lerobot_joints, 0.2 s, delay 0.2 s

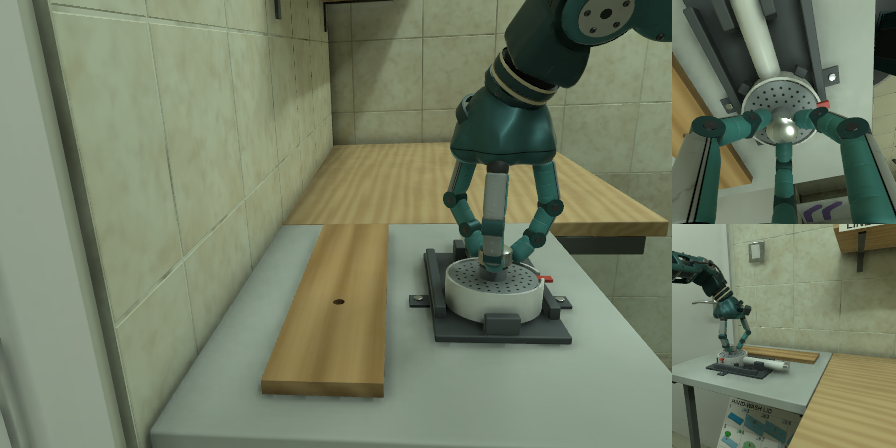R joints -20 -7 100 -32 -70 -123, 382 50 869, 0 0 -100, -85 53 0, 27, tips 0 -23 152, 18 10 151, -19 11 151. Torso joints 828. Base. Camera 358 556 1064, 34 -89 -31, -94 -35 -4
{"j1.pos": -19.7, "j2.pos": -6.8, "j3.pos": 100.3, "j4.pos": -32.4, "j5.pos": -69.6, "j6.pos": -123.0, "grip.pos": 18, "thumb_x.pos": 0.0, "thumb_y.pos": -23.4, "thumb_z.pos": 151.8, "index_x.pos": 17.7, "index_y.pos": 10.2, "index_z.pos": 151.3, "middle_x.pos": -18.9, "middle_y.pos": 10.9, "middle_z.pos": 151.4, "t1.pos": 828.2, "forward.pos": 0.0, "left.pos": 0.0, "turn_left.pos": 0.0}

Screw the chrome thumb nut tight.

{"j1.pos": -21.8, "j2.pos": 4.6, "j3.pos": 87.8, "j4.pos": -38.5, "j5.pos": -104.8, "j6.pos": -75.6, "grip.pos": 8, "thumb_x.pos": 0.0, "thumb_y.pos": -13.7, "thumb_z.pos": 148.3, "index_x.pos": 8.1, "index_y.pos": 4.7, "index_z.pos": 146.7, "middle_x.pos": -7.4, "middle_y.pos": 4.4, "middle_z.pos": 145.9, "t1.pos": 828.2, "forward.pos": 0.0, "left.pos": 0.0, "turn_left.pos": 0.0}
